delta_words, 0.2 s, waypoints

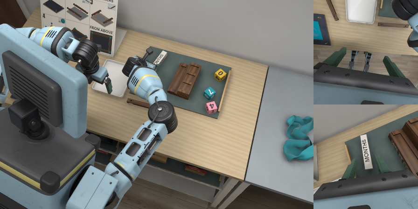R -44 1221 875, 37 70 60, 86 -1 -52, 52. L -256 1042 646, 0 100 0, 89 0 -46, 110. Base. Camera 1295, -1 88 47, 100 2 0

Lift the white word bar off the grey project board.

R right 2 down 6 away 2 tipaway 0 L right 0
